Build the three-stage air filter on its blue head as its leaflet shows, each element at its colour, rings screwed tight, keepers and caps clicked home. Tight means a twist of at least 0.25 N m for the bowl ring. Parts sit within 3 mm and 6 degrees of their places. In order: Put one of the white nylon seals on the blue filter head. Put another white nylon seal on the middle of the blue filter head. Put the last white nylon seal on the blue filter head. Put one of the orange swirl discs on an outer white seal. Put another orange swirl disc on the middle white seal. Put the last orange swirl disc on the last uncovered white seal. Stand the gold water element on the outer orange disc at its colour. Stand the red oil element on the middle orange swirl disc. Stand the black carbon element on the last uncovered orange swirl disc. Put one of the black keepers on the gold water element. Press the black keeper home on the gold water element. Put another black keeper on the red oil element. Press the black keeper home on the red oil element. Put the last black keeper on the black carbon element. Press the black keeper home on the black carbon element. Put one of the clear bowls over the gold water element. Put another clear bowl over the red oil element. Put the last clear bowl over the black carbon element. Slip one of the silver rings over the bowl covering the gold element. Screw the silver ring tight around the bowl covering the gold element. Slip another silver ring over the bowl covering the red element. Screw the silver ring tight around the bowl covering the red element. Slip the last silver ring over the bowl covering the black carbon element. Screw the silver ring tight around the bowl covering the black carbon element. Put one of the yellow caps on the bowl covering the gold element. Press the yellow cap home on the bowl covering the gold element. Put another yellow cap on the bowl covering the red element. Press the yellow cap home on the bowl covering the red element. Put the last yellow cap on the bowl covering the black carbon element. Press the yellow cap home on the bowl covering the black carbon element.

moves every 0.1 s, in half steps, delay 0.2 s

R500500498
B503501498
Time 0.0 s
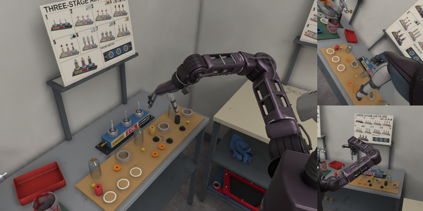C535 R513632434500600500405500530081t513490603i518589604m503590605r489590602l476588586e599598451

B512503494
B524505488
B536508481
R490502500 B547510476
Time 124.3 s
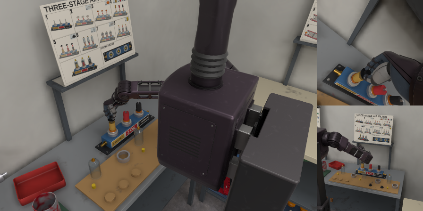C535 R456675475500600499424501565010t513528604i520550605m505551605r492535549l482534544e542625457

R502506498
R500506498
R499506496
hold
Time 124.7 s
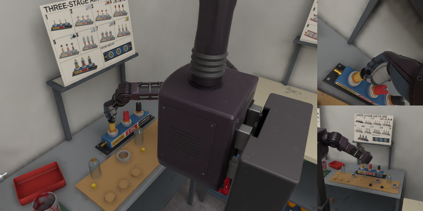C535 R456676475500600499424501565010t513528604i520550605m505551605r492535549l482534544e542626456

hold
hold
Rt501503500i499498500m500499500
Rt501500500i500499500m500499500
Rt500498500i500502500m500502500
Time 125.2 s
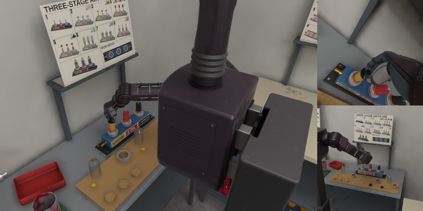C535 R456677474500600499424501565010t513528604i520550605m505551605r492535549l482534544e541626456

R500500498t500496500i500504500m500504500
Rt500494500i500509500m500508500r500500501l500500501
Ri500507500m500506500r500499504l500500502
Rl500499503
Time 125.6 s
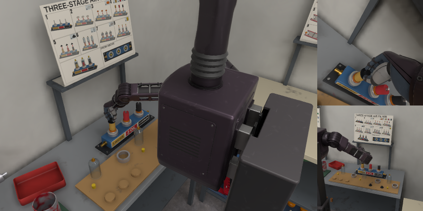C535 R456677475500600499424501565014t513526604i520552606m505552605r492535549l482534544e541626456

Rr500500503l500500503
Rr500500502
Rl500500501
Rr500499502l501499502
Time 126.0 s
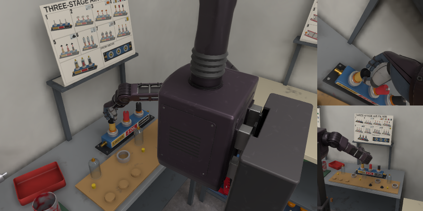C535 R456677474500600499424501565025t513521604i520559606m506558605r492535553l482534547e541626456

Rl501499502
R500494498
R500488498
R500482498
R502480498
R496482503
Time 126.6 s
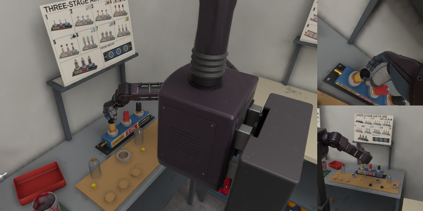C535 R456676475500600499424501565025t513521604i520559606m506558605r492534555l482533550e541626456

R489490510
R482496515
R480498515
R486502513
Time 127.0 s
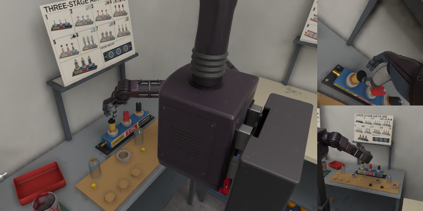C535 R455673476500600500424501565025t513520604i520559606m506558605r492534555l482533550e541625457

R493508505
R498512500
R500514498
R502516498
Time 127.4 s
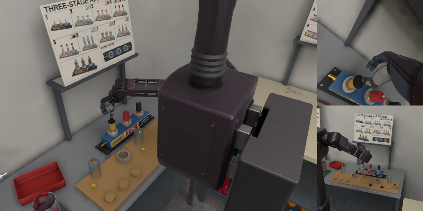C535 R452674479500600499424501565025t513520604i520559606m506558605r492534555l482533550e537624457

R502520498
R502524498t500499501
hold
R500516500
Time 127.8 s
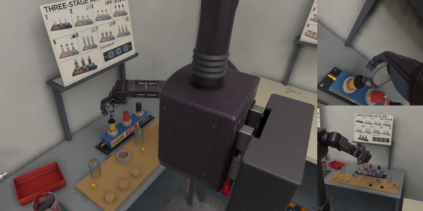C535 R452675478500600499424500565025t513521604i520559606m506558605r492534555l482533550e537625456

R500510500t500497501
R500500500t500497501
R500492500
R502488498t499497501
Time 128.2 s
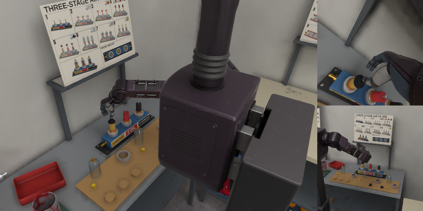C535 R452675478500600499424501565025t513521604i520559606m506558605r492534555l482533550e537625456

Rt500499500
R501494496t500501500
hold
hold
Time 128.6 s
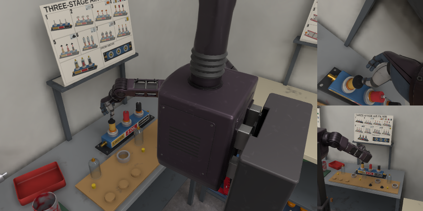C535 R452674479500600499424501565027t512519605i520559606m506558605r492534555l482533550e537625457

R512488498
R528478497
R554484495
R578500493m500501501
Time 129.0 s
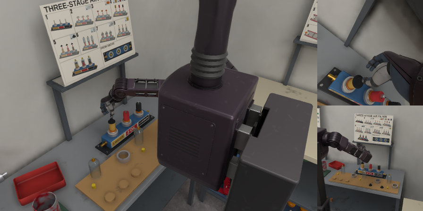C535 R453673479500600499424501565026t513520605i520559606m506558605r492534555l482533550e538624457

R594516490e591480513
R600526491m500501500e595474510
R600532491500500500500e592470505
R598534492
